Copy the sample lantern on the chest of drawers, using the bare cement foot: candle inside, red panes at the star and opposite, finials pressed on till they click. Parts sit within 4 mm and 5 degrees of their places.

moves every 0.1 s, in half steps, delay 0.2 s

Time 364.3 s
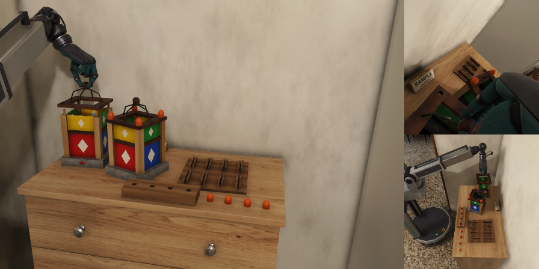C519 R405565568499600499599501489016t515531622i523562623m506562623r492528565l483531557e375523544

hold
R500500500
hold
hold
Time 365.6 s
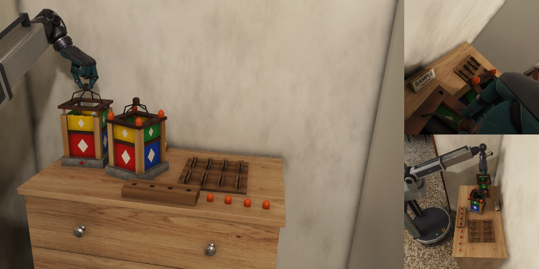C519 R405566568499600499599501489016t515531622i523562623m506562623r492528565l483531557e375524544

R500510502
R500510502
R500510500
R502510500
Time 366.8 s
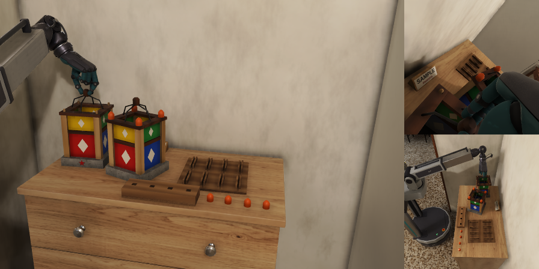C519 R405571568499600500599500489016t515531622i523562623m506562623r492528565l483531557e375528544

Rt500499500i500501500m500501500r500501500
R500504502r499500500
Rt500499500i500501500m500501500r499500500
Ri500502500m500501500r500500499
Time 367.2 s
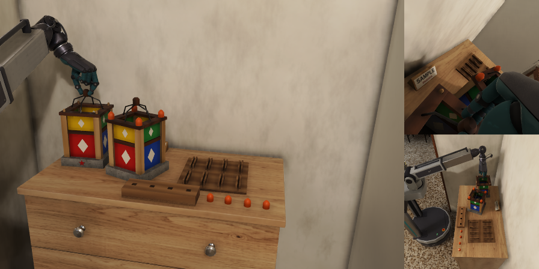C519 R405571568499600500599500489018t515530622i523562623m506563623r492529565l483531557e375529544

Rt500497500i500503500m500503500r500500499
Rt500494500i500508500m500507500r500500503l500500502
Rt500492500i500509500m500509500r500501507l499500508
Rt500495500r500501505l499500506
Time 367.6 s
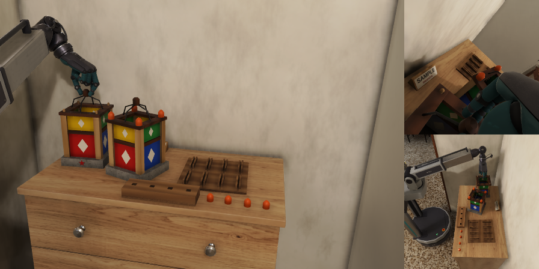C519 R405572568499600499599501489022t515528622i523565623m506565623r492528565l483531557e375529544

Rr500501503l500500506
R502498502t500501500i501500500m500499500r499501503l500501507
R502482502t500498500i500502500m500502500
R502466500i500502500r499501503l500502505
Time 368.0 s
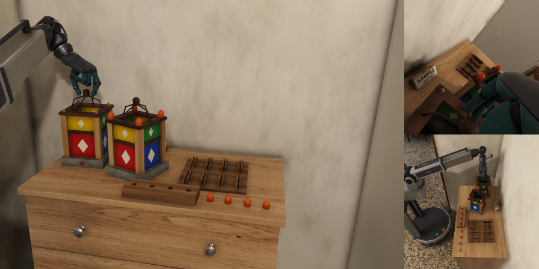C519 R405572568499600499599501489036t515522622i523573623m506573623r492529572l482531564e375529544

R510458486500498500500r500501503l500501502
R523458470500494500500l500501502
R543474446500490500500
R560490427500488500500
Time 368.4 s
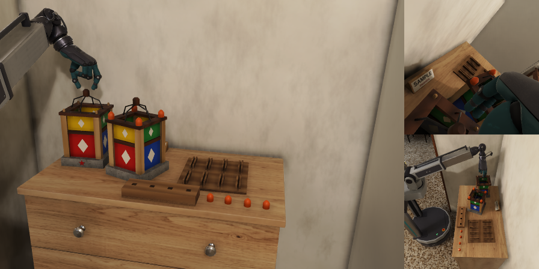C519 R406565566499600499600501490040t515520622i523575623m506575623r491531577l482532569e376524543

R569504417500488498500
R573508416500486498500
R575512420500486498500
R576514422500486498500
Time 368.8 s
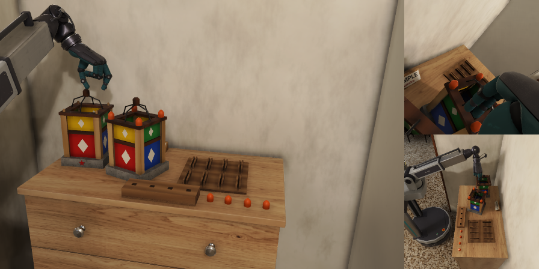C519 R417563553500600500600500498040t515520622i523575623m506575623r492531578l481532570e386522527

R578516426500486498500
R581520429500486500500
R584524433500486500500
R584528437500484498500
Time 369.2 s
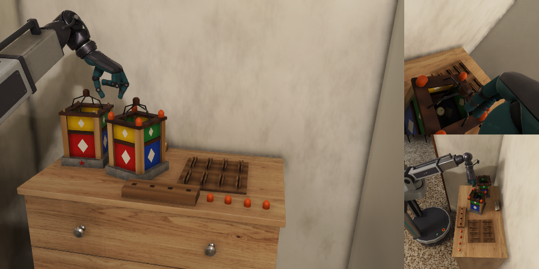C519 R435566534500600500599500510040t515520622i523575623m506575623r492531578l481532570e399525507

R588534444500484498500
R589538450500486498500
R589542454500486498500
R590544456500486498500
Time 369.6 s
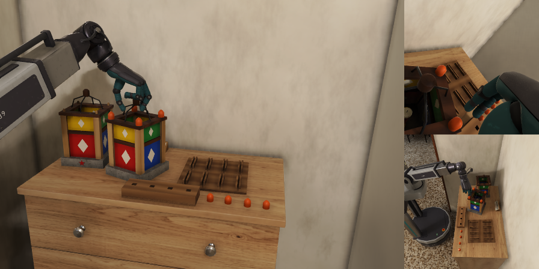C519 R451572522500600500598500520040t515520622i523575623m506575623r492531578l481532570e414531492

R591548460500486500500
R589550462500486500500
R589554464500486498500
R590554466500486498500
